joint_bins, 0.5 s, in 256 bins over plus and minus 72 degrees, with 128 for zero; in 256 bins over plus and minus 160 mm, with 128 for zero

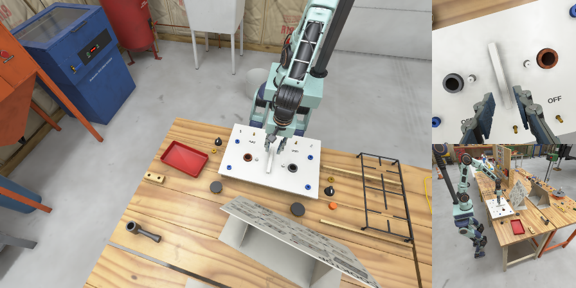R joints -20 16 -23 120 8 46 -9, 428 -6 983, 0 -1 -100, 1 -100 1, 34. Torso joints 371. Base. Camera 934 -41 1717, -52 -22 -82, -31 95 -6

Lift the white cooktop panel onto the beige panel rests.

129 131 129 129 130 124 126 63 128 128 128 128
